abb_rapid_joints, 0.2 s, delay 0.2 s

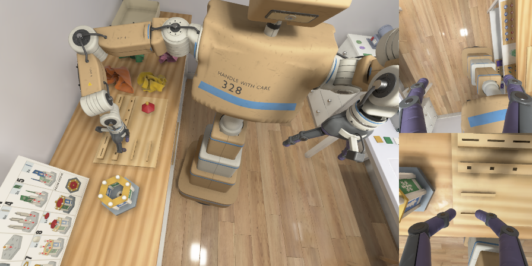R joints 68 77 -92 110 -69 -14 -68, 270 -462 158, 1 -1 -100, -99 -17 -1, 32, tips 0 -24 146, 0 24 147. L joints 146 24 -102 110 -84 52 -96, 294 183 533, 0 0 -100, 0 -100 0, 126, tips 0 75 146, 0 -74 147. Torso joints 663. Base. Camera 586 -105 972, -50 -5 -86, -23 97 8
T_ROB_R: MoveAbsJ [68.1,76.5,-92.4,110.0,-68.8,-13.5,-68.4], vmax, fine, tool0;
T_ROB_R: g_MoveTo 32.3;
T_ROB_R: Set_thumb [0.0,-24.5,145.9];
T_ROB_R: Set_index [0.0,24.4,146.8];
T_ROB_L: MoveAbsJ [146.4,23.6,-102.1,110.3,-83.5,51.9,-95.9], vmax, fine, tool0;
T_ROB_L: g_MoveTo 126.1;
T_ROB_L: Set_thumb [0.0,74.6,146.0];
T_ROB_L: Set_index [0.0,-74.0,146.6];
Set_torso [662.6];
Set_base [0.0,0.0,0.0];

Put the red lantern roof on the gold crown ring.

T_ROB_R: MoveAbsJ [55.7,92.4,-98.5,123.4,-51.5,-21.1,-76.0], vmax, fine, tool0;
T_ROB_R: g_MoveTo 32.0;
T_ROB_R: Set_thumb [0.0,-25.0,146.0];
T_ROB_R: Set_index [0.0,24.3,146.9];
T_ROB_L: MoveAbsJ [146.3,23.6,-102.2,110.2,-83.5,51.8,-96.0], vmax, fine, tool0;
Set_base [0.1,0.0,0.0];
